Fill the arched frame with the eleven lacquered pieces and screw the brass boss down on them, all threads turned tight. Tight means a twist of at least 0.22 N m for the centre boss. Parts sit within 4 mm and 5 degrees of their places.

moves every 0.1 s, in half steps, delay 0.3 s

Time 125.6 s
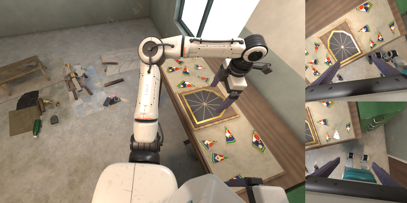C559 R554617237500600500494500400128e539563164 L573631340500600500494500400128e500577349

hold
B500500502
B500500506
B500500513
B500500519
B500500526
L498500502 B500500532
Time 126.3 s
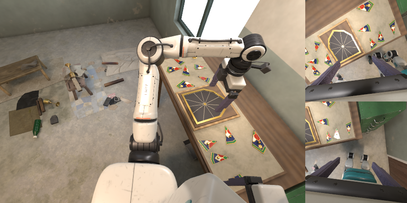C559 R554617238500600500496500400128e540563165 L572631341500600500496500400128e499577349

B500500538
R500500502 B500500543
B500500548
B500500553
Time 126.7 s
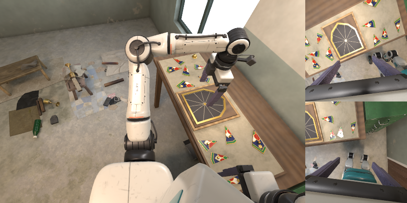C559 R553617244500600500504500400128e545563170 L561631349500600500504500400128e489577351

B500500558
B500500563
L498500500 B500500567
B500500570
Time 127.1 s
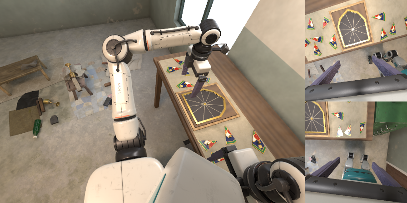C559 R549617256500600500520500402128e552563180 L541631360500600500520500402128e470577351

B500500574
B500500577
B500500579
R498500500 B500500580
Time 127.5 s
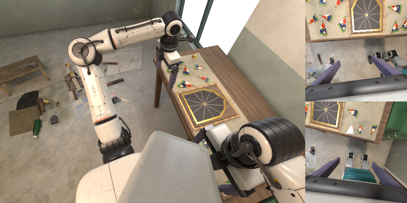C559 R541617270500600500540500408128e560563196 L511631370500600500540500408128e445577347

B500500581
B500500582
B500500583
L498500500 B500500583
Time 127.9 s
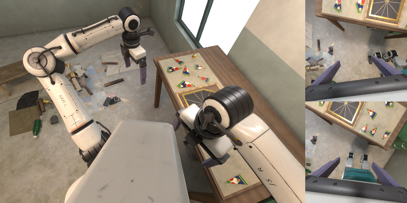C559 R529617284500600500561500421128e565563217 L475631374500600500561500421128e417577335

B500500582
L500500500 B500500581
B500500579
B500500577
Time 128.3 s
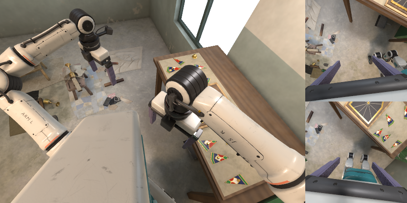C559 R512618295500600500579500439128e564563239 L437631368500600500579500439128e391578315

B500500575
B500500572
B500500568
B500500564
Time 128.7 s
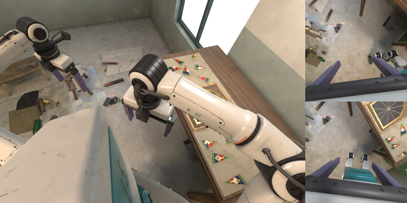C559 R495618301500600500592500460128e558563260 L404631354500600500592500460128e372578291

B500500560
B500500555
B500500550
L502500502 B500500545
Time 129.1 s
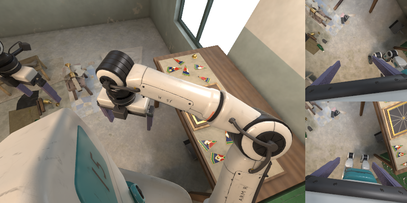C559 R479617302500600500598500480128e550563276 L380631335500600500598500480128e361578267

B500500540
B500500534
R502500500 B500500527
B500500521
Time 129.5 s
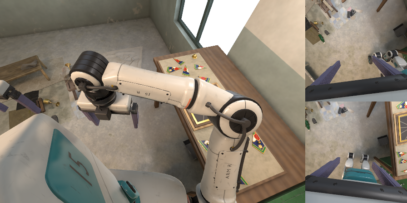C559 R467617302500600500600500495128e541563286 L364631319500600500600500495128e356577248

B500500515
L502500502 B500500509
B501500503
B507500500
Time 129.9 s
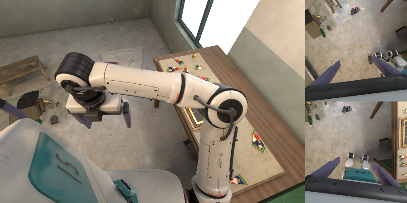C559 R462617300500600500600500503128e535563292 L357631310500600500600500503128e354577237

B517500500
B528500500
B538500500
B546500500
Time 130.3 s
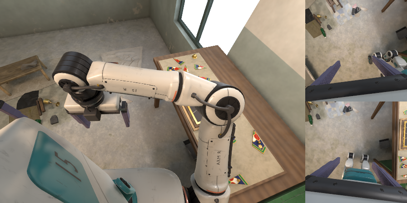C559 R461617302500600500600500504128e534563294 L357631311500600500600500504128e354577236

B553500500
B558500500
B563500500
R500500502 L500500500 B565500500
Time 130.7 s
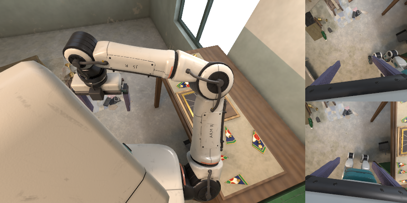C559 R460617320500600500600500504128e534563309 L356631329500600500600500504128e354577252

B566500500
B564500500
B562500500
B557500500
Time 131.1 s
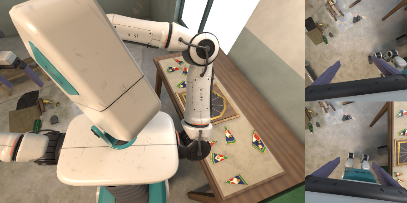C559 R459617352500600500600500504128e532563344 L355631361500600500600500504128e352577287

B551500500
B544500500
B535500500
B526500500
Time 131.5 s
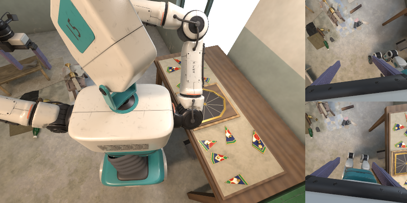C559 R458618378500600500600500504128e531563370 L354631387500600500600500504128e351577313

B516500500
B506500499
B500500495
B500500489
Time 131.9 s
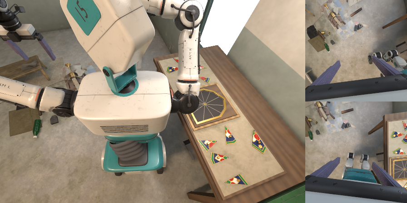C559 R457618390500600500600500504128e531564381 L353631399500600500600500504128e351577324

B503500481
B505500473
R502500502 L502500504 B505500465
B505500458
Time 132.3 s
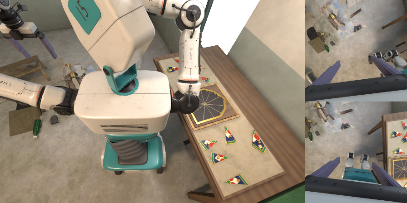C559 R459617391500600500600500502128e532563382 L355631402500600500600500502128e351577327

B506500452
B508499446
B509499440
B509500435
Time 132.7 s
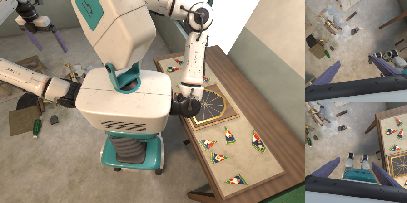C559 R468617394500600500600500490128e539563377 L366631418500600500600500490128e353577342

R502500500 L502500500 B509500431
B509499428
B510499424
B510499421
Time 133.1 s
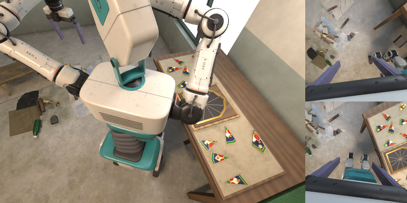C559 R485617399500600500595500469128e552563365 L391631444500600500595500469128e363577375

B510499420
L500500500 B510499419
R500500498 B511499419
B511500420
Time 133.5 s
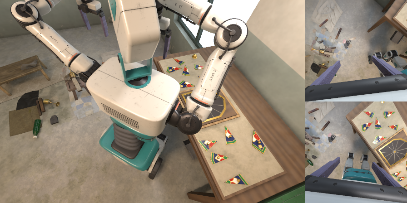C559 R503617399500600500586500449128e560564354 L420631462500600500586500449128e376577398

B510500421
B510499423
B510499426
B509499429
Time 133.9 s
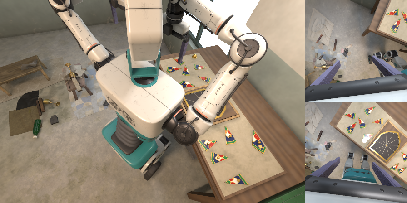C559 R523617394500600500571500430128e567563337 L459631476500600500571500430128e400577425

B508499433
B508500438
B508500443
R500500502 B507500449
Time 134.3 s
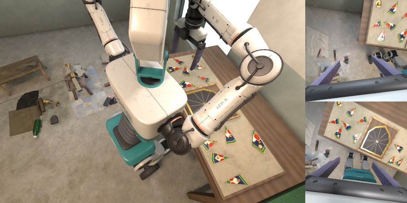C559 R540617385500600500553500415128e570563319 L496631480500600500553500415128e427577444

L498500500 B506500456
B505500463
B504500470
B503500477
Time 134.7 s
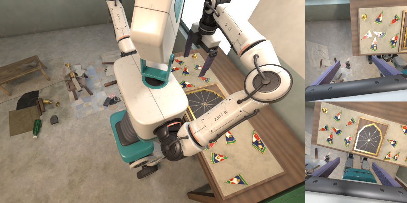C559 R551617376500600500538500408128e569564306 L524631477500600500538500408128e451577454

B502500484
R498500502 L498500502 B501500492
hold
hold
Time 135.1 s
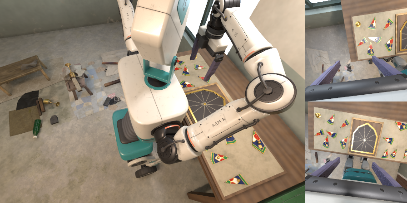C559 R556617371500600500530500405128e567564299 L537631474500600500530500405128e464577457

hold
hold
hold
L498502502
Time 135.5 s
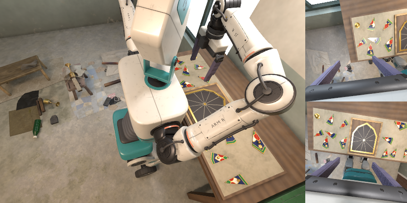C559 R556617371500600500529500404128e567564298 L538631474500600500529500404128e466577458

L494504502500498500500
L488506503498496500500
L482508507498492500500
L477514509498490500500
L474518506496490498500
L472524504494490498500
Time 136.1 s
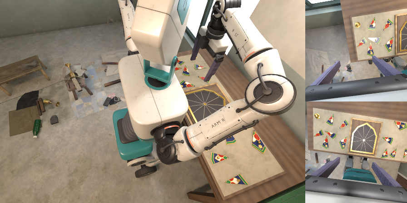C559 R556617371500600500529500404128e567563298 L537632474500600499531499405128e464578458

L472528504494490500500
L472532500494488502500
L474538494492488501500
L477542490490490499500e475544510
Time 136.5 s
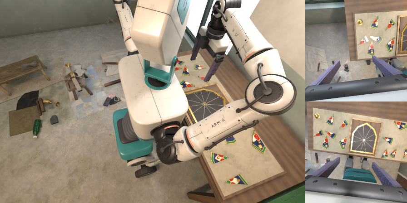C559 R556617371500600500529500404128e567564298 L531636476502600497538496408128e458584460

L483544487490492499500e479554515
L489546479492494499500e487554515
L496546474492498501500e493554516
L502546468492500501500e501554516
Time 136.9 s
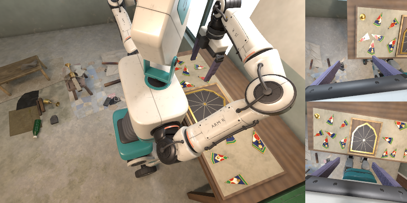C559 R556617371500600500529500404128e567564298 L525644475503600490546490412128e452592461

L510544463492502501500e507554516
L517538461494504502500e515550517
L521534457496506502500e521548517
L523530457500508500500e527546518
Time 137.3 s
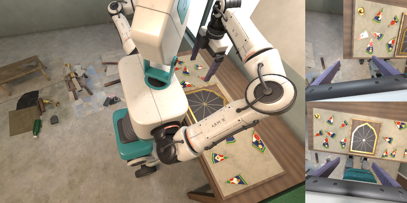C559 R556617371500600500529500404128e567563298 L524654469503599484548484414128e450604465

L525524457502510500500e531536516
L527516458502510500500e535526516
L527514460504510500500e537520512
L524510463506510500500
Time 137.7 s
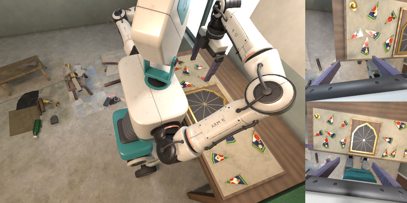C559 R556617371500600500529500404128e567563298 L529662460502598481544482412128e455615468

L520506469508510501500
L520502473510510499500
L518500475510510499500e534502506
Re502496500 L515498479510510499500e528490504
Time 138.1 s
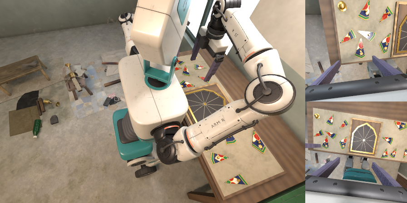C559 R556617371500600500529500404128e567564298 L534665451500599485537486408128e463620471

L513498485510508499500e522490501
L511496487510506499500e522492501
L507496490508504501500e516492501
L504498494504504500500e512494499
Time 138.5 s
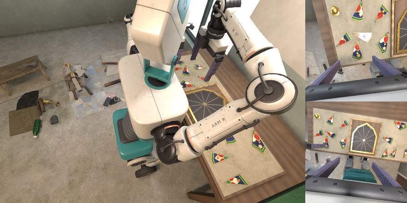C559 R556617371500600500529500404128e567563298 L538666446499600493530493405128e470620473

L504498496504502500500e506496500
hold
hold
hold
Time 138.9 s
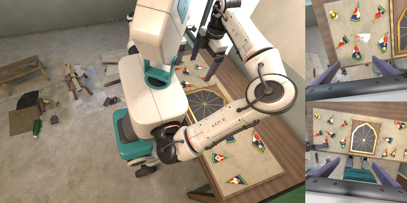C559 R556618371500600500529500404128e567563298 L540665444500600499527499404128e474618473

R500500500500500500460 L500500500500500500460
R504504496500502500460 L500502500500500500460
R513510491500502500460 L500502500500500500460
R533522478500506500460 L500504500
R552534463500510500460 L500508498500500500460
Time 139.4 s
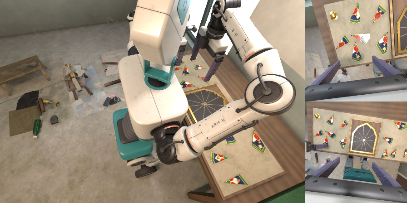C559 R556617371500600500529500404128e567564298 L540665444500600500526500404128e475618474

R571546448500514500460 L500512498500502500460
R586554439500516500460e536526432 L500512500500502500460
R592558434500516500460e532530432 L500512500500500500473
R592560434500518500478e528536434 L500514500
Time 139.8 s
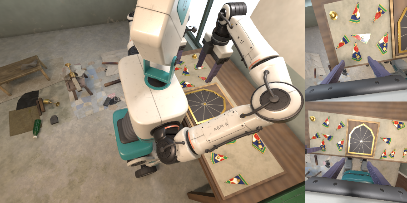C559 R563622366500600500525500403088e571566292 L540666443500600500526500404084e475618473

R592560434498518500500e526538440 L500514500
R592560436498518500500e522538445 L500514500
R590560436500518498500 L500514500
R592560434500518498500 L500514500
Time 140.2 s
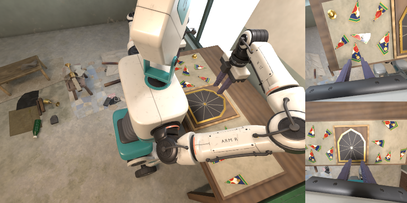C559 R583635352500600501512501401036e579573277 L540669443500600500526500403036e474619473

R592558434498518498500 L500514500
R592558436498516498500 L500514500
R592560436500516498500e510536471 L500514500
R592560434500518500500e510536477 L500512500
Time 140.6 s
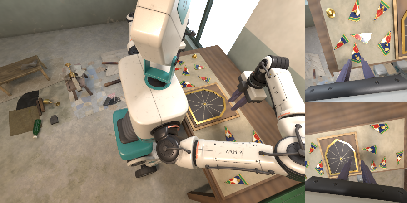C559 R603648338499600501498501400036e583583265 L540672443500600500526500403036e473619473

R592560434500518500500e511536485 L500512500
R592560436500518498500 L500514500
R588556440498518498500 L500514500
R584552443498516498500 L500514500
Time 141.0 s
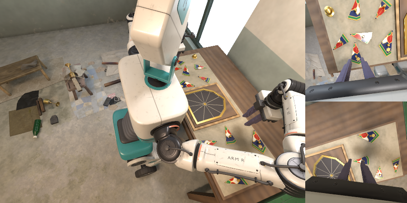C559 R626664322499600500483500401036e587594258 L540675443500600500526500403036e473620473

R567548456500512498500 L500516500
R546540469500508498500 L500518500
R525530486 L500520500
R510524497 L500520500
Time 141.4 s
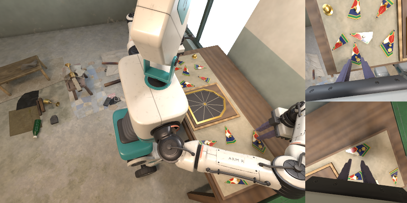C559 R643675310499600500472499404036e589600259 L540678443500600500526500403036e472620473

R502516500 L500516500
R500510500500502498500 L500510500
L500506500
R500502500
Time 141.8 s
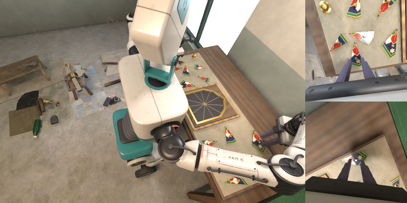C559 R650682305499600500468500405036e591605260 L540682443500600500526500403036e472621473

hold
hold
L502504500498500498500
L502512500
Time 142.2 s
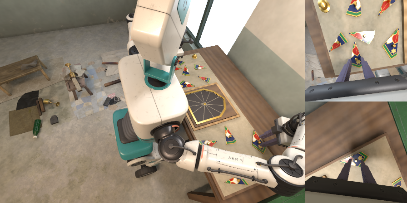C559 R650684305500600500468500405036e591606260 L540684443500600500526500403036e472621473

L502520500
L502524498
L500522498
L500516500500500500464
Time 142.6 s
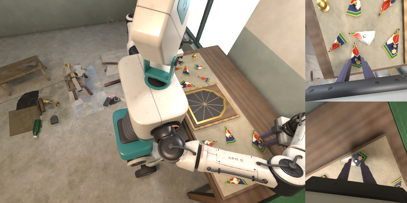C559 R650684305500600500468500405036e591606260 L541686443501600499526499403036e471621473

L500508500
hold
hold
hold
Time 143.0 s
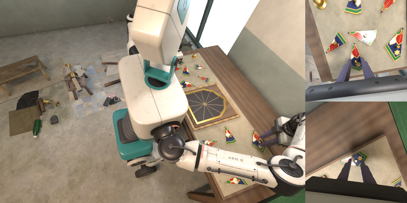C559 R650684305500600500468500405036e591606260 L541690443500600499526499403036e471622473

hold
hold
L500490500
L500478498500502500500
L504464494500508500500
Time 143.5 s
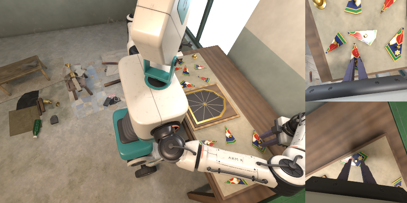C559 R650684305500600500468500405036e591606260 L541690443500600499526499403011e471622473

L513454485500518500500
L528456470500536500500
L541466455502556500500
L554480441502572500500
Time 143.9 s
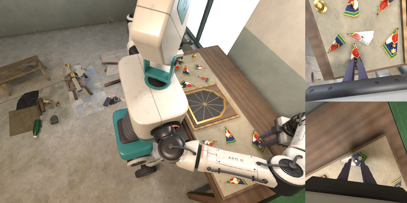C559 R650684305500600500468500405036e591606260 L541684442501600499521499402011e472621473

L560492432500582500500e599486492
L563498430500586498500
L563498430500586498500
L563500428498586498500
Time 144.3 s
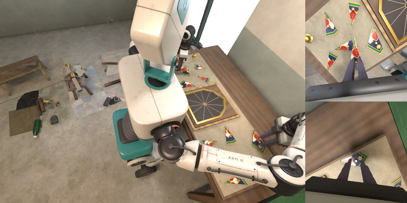C559 R650684305500600500468500405036e591606260 L552678431500600500475500403011e487620474

L563498430498586498500
L563498430500586498500
L563498428500588498500e585492451
L563500430500588498500
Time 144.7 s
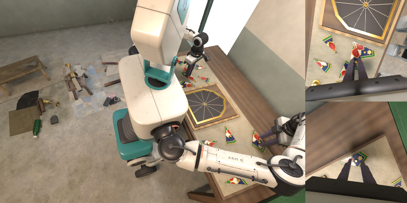C559 R650684305500600500468500405036e591606260 L566678416500600500420500440011e510618469

L563498430500586498500
L563498430500586498500
L565498430498586498500
L565498430498586498500e558496432
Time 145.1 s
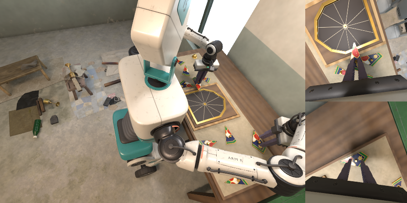C559 R650684305500600500468500405036e591606260 L580678400500600500400500503011e529617459

L563498430500586498500e553496429
R500500500 L560498434500584496500e547498429
L556500437498578496500e538498432
L545508453498560498500
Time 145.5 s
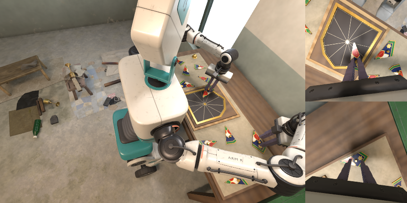C559 R650684305500600500468500405036e591606260 L594678384499600500423499564011e544618444

L532514468500542498500
L517520483500524498500
L506522494
L502518500500502500500
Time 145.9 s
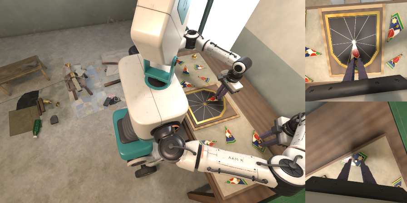C559 R650684305500600500468500405036e591606260 L605679372500600500466500594011e554618428

L500514500
R500500500
hold
hold
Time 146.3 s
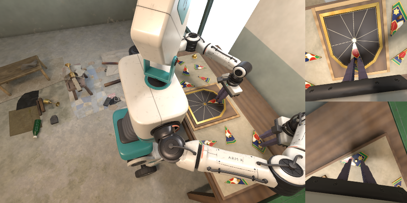C559 R650684305500600500468500405036e591606260 L606683370500600500473500596011e555620425

hold
L500502502
L500504502
L500510502
L500512500
L502510500
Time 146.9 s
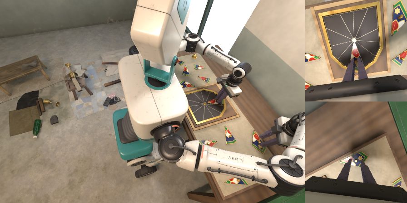C559 R650684305500600500468500405036e591606260 L606684370500600500473500596011e555621425

L506506500500500500510
hold
hold
hold
